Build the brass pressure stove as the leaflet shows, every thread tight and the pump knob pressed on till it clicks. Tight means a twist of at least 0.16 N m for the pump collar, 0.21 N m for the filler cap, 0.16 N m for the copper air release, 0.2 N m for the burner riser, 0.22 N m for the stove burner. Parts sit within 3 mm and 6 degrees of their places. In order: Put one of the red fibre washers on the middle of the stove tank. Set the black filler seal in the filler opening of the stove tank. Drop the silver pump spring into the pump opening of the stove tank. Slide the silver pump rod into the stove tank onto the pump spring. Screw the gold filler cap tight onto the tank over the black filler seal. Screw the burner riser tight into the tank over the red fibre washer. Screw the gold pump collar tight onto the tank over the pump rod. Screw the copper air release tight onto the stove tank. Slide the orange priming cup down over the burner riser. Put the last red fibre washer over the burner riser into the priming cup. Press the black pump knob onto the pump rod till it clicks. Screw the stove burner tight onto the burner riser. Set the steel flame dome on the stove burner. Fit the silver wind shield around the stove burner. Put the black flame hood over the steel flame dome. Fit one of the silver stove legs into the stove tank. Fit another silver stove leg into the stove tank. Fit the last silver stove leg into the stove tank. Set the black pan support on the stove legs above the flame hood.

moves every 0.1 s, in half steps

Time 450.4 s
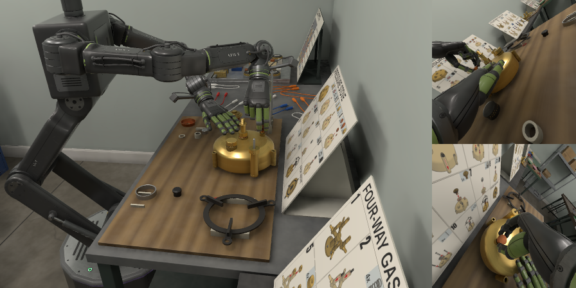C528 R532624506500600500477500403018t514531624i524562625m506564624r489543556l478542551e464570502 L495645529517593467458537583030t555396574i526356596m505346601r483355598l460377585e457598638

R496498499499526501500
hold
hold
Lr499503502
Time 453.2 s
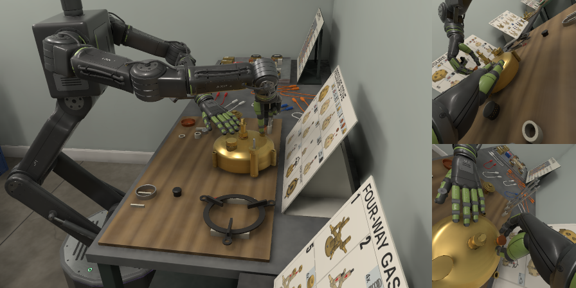C528 R530624505500600501520499598032t515524624i524570625m506570625r490540566l478539560e455574478 L495645529517593467458537583030t555396574i526356596m505346601r482355597l460377585e456598638

hold
hold
Lr500503502
R500500500500500500500t500506500i500495500m500495500
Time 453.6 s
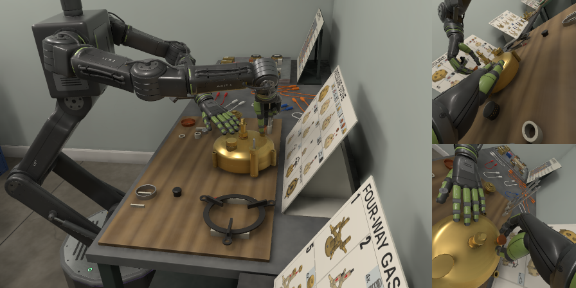C528 R530624505500600500520500598032t515524624i524570625m506570625r490540566l478539560e456574479 L495645529517593467458537583030t555396574i526356596m504346601r482355597l460377585e456598638

Rt500512500i500489500m500489500
R499498501i500489500m500489500 Lr500502502
R499498501t500504498i499499499m500500499r500500499l501500499 Lr500501501
Rt501513495i499498498m500498497r500500497l501500498
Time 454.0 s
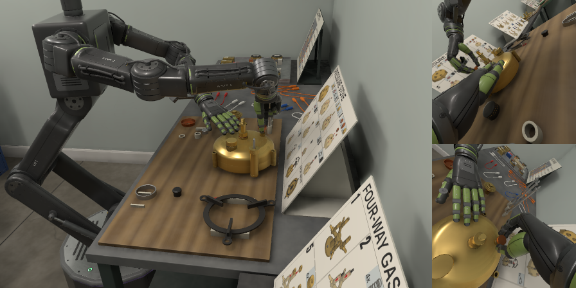C528 R530624505500600500520500598021t515528625i524563625m506564625r490540566l479539559e456574479 L495645529516593467458537583030t555396574i526356596m504346601r482355597l460377585e456598638

Rt502521492i498494497m500494496l501500497
R500498503500506500500t502521493i499492497m500492496r500500497 Lr500501502
R500498503500532500500t502520493i498490497m500490496r500500497l501500497
R500496503500560500500r500500497
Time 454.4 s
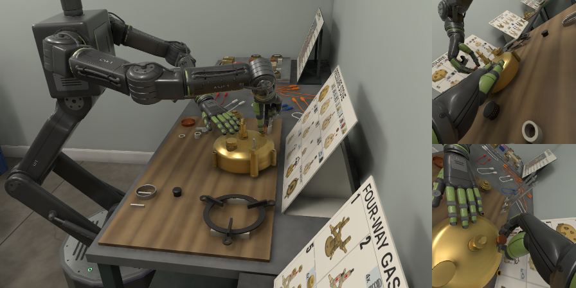C528 R530624504500600500536500593018t515531624i524563625m507564624r490540562l479539556e453575475 L495645529516593467458537583030t555396574i526356596m504346601r482355597l460377585e456598638

R499496501501576499500m499491497r500500497l500500498 Lr501503504
R499496501501578499500t501514496i499494498m499494498r500501497l500500498e454490440 Lr501502503
R501496501501580499500t501516495i499493498m499493498l500501498
R501498501500580500500t502518494i499492497m500492497r500501497l500501498
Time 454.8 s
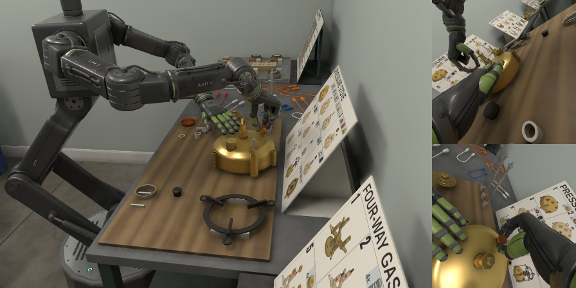C528 R530624505501600500581500558018t515530624i524563625m506564625r490540559l479540553e444574462 L495645529517593467458537583030t555396574i526356596m504346601r483355598l460377585e456598638

R501496501500578500500t502521493i499490497m500491497 Lr500502502
R501498501501578499500r500501498l500501499
R501498501501582499500l500501499
R501498501500588500500i498491497r500502499l500501499
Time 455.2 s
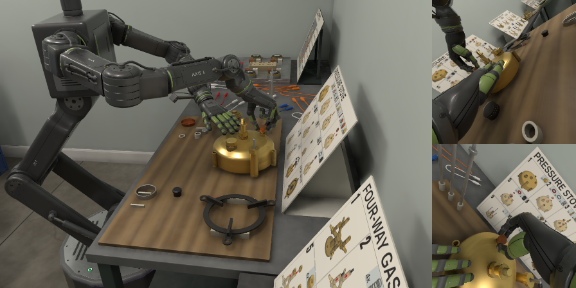C528 R530624506501600500600499503018t515531624i524563625m506564625r490541556l478541552e442571461 L495645529517593467458537583030t555396574i526356596m504346601r482355597l460377585e456598638

R501498501499594501500
R500498500500602500500
R501498499500608500500
R501498499499610501500
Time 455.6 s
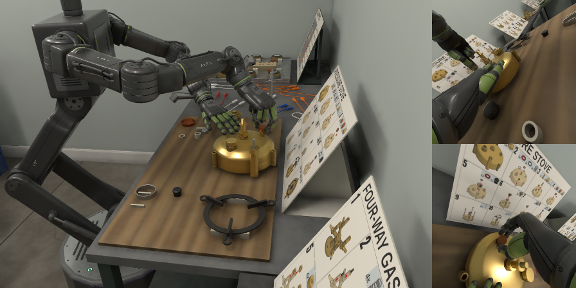C528 R531624507501600500575499434018t514530624i524563625m506564625r490543556l478541551e451572470 L495645529517593467458537583030t555396574i526356596m504346601r482355597l460377585e457598638

R499496499499610501500e556502593
R499496499499610501500
R499496499500606503500
R496498499500590503500
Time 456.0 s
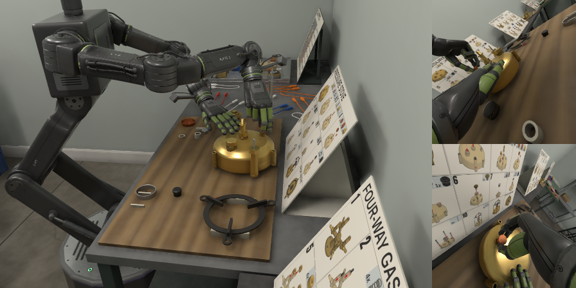C528 R532624506500600500508500400018t514531624i524562625m506564625r490543556l478541551e461573491 L495645529517593467458537583030t555396574i526356596m505346601r482355597l460377585e456598638

R496498499499576501500
R496496499499562501500
R496496499500536500500 Lm500528522
R496498499500512500500
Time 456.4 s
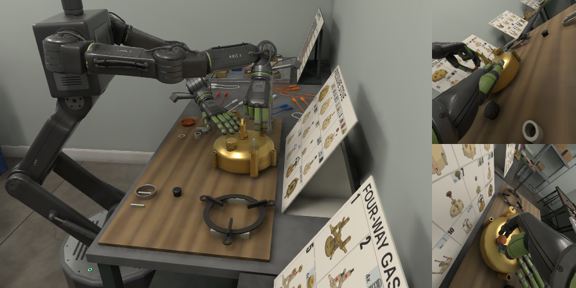C528 R532624506500600499471500404018t515531624i524563625m506564625r490543556l478541551e465573507 L495645529516593467458537583030t555396574i526356596m505346601r483355597l460377585e456598638

hold
hold
R496498499501494501500t502515495i499494498m500493497
R496498499501484501500t501504499i500498499m500498499
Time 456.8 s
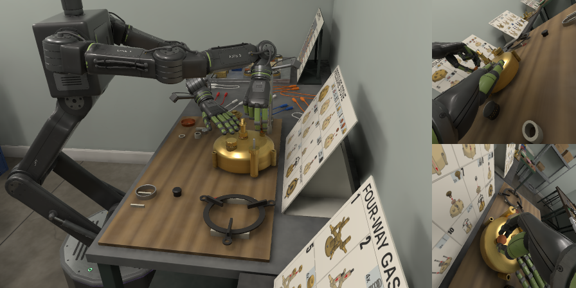C528 R532624506500600500474500403018t515530624i524563625m506564625r490543556l478541551e465573507 L495645529516593467458537583030t555396574i526356596m505346601r483355597l460377585e456598638

R499498499500458500500t500499500i500501500m500501500e489500440
R499498499500432500500t499497500i500503500m500504500 Lm499528522r500503503
R497498497501414501500t499496500i500505500m500505500
R499500499501402501500
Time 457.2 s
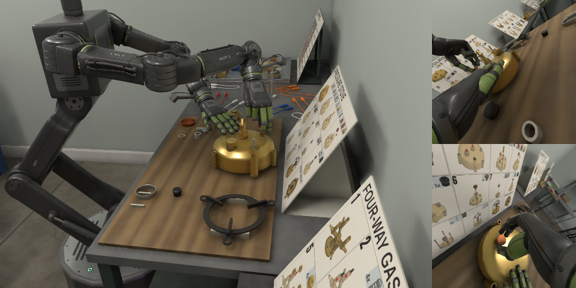C528 R531624506500600500525500403027t515526624i524567625m506569625r490543556l478541551e461573490 L495645529516593467458537583030t555396574i526356596m504346601r482355597l460377585e457598638

R497502500500396500500i500502500e458496403
R497502500500394500500t500498500r500499502l500499501
R497500500501392501500i499501500r500497503l501497503 Lm501528522
R499500501501392501500r500498506l501499505e448492427 Lr501502502
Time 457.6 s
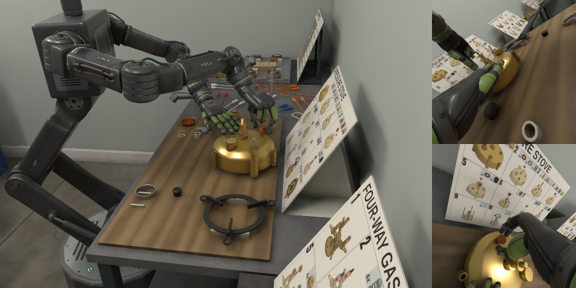C528 R530624506500600499587500450030t515524624i524569625m506570625r490541559l479539553e451572471 L495645529517593467458537583030t555396574i526356596m504346601r482355597l460377585e457598638

R500498500500396500500r500499504l500499503
R500498500501404499500l500500502
R500498500503410500500t500499500r500500502l500500502e471494469 Lr501502503
R501498499503416500500 Lr501503503
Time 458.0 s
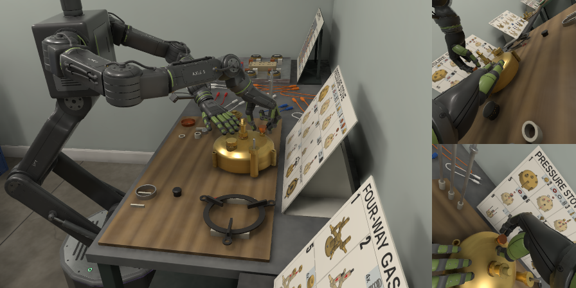C528 R529624506500600499599500511031t515524624i523570625m506570625r490540562l478539556e443571461 L495645529517593467458537583030t555396574i526356596m504346601r482355597l460377585e457598638

R503498500503422500500r500500502l501500502 Lr501502503
R503498500503424500500r500500502
R501498501501422499500r500500502l500500502 Lr500502503
R500500500500422500500r500500502 Lr500502502
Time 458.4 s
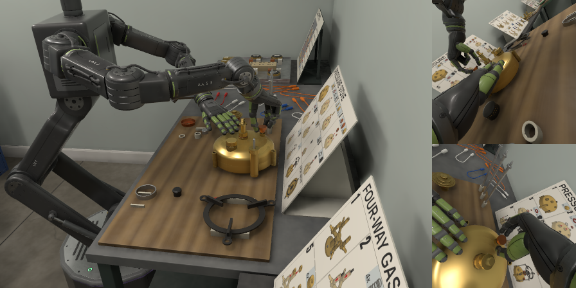C528 R530624505500600500577500563031t515523624i523570625m506570625r490540565l479539559e444573462 L495645529517593467458537583030t555396574i526356596m504346601r482355598l460377585e457598638

R500500500500422500500l500500501 Lr500501501
R500500500500422500500
R499498501499424499500 Lr500502502
R499498501500444500500
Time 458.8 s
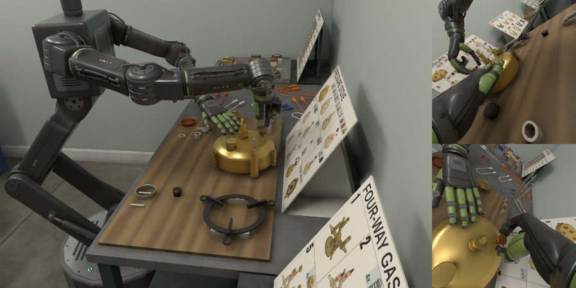C528 R530624505500600500526499597031t515523624i523570625m506570625r490540566l479539560e453575475 L495645529517593467458537583030t555396574i526356596m504346601r482355597l460377585e457598638

R499498501500476500500
hold
hold
hold
